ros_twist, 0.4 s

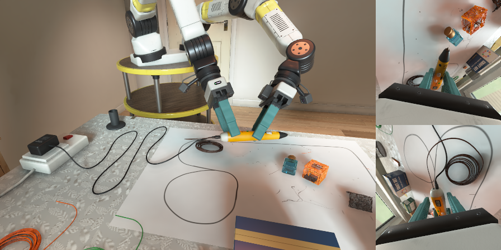R 796 -168 77, 66 -2 -75, -70 34 -62, 52. L 829 -113 70, 17 -72 -68, 74 -36 57, 31. Camera 1189 -504 368, -79 41 -46, 48 88 -4

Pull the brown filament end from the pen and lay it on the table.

right_twist: {linear: {x: -0.032, y: -0.003, z: 0.038}, angular: {x: 0.00, y: 0.04, z: 0.00}}
right_gripper: {position: 0.053}
left_twist: {linear: {x: 0.000, y: 0.000, z: 0.000}, angular: {x: 0.00, y: 0.00, z: 0.00}}
left_gripper: {position: 0.000}
